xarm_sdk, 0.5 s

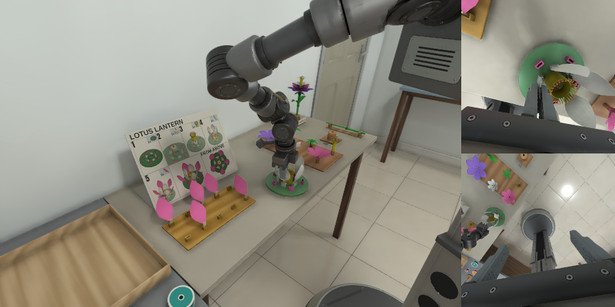R 341 -157 613, 0 0 -100, -20 -98 0, 110. L 384 252 76, 12 -15 -98, 62 -76 19, 5. Base. Camera -318 726 623, 82 -31 -49, -35 -94 0
right.set_servo_cartesian([341.4, -157.1, 613.2, 180.0, 0.1, -11.4])
right.set_gripper_position(850)
left.set_servo_cartesian([383.8, 252.3, 75.8, 168.9, 0.1, 38.8])
left.set_gripper_position(39)
base.move(0.0, 0.0, 0.0)

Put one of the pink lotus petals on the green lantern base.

right.set_servo_cartesian([341.3, -157.1, 613.3, 180.0, 0.1, -11.4])
left.set_servo_cartesian([383.5, 252.4, 77.7, 168.9, 0.1, 38.8])
left.set_gripper_position(186)
base.move(-0.1, 0.0, 0.0)
